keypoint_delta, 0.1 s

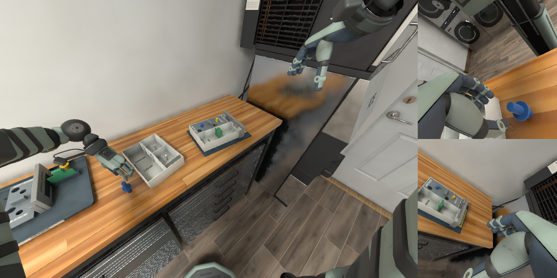R 229 122 344, -1 100 0, -14 0 99, 81, tips 13 -10 103, 18 89 104, 3 90 105, -11 90 102. L -323 451 283, 1 100 -2, -93 1 36, 37, tips 12 -14 105, 17 -64 106, 4 -64 105, -11 -64 102. Base. Head -8 43. Camera 1579, 0 68 73, 100 0 0

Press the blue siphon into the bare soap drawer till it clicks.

R500500500t500500500 L497512491505499500496499502t500500500i500501500m500501500r500503500 B500500500
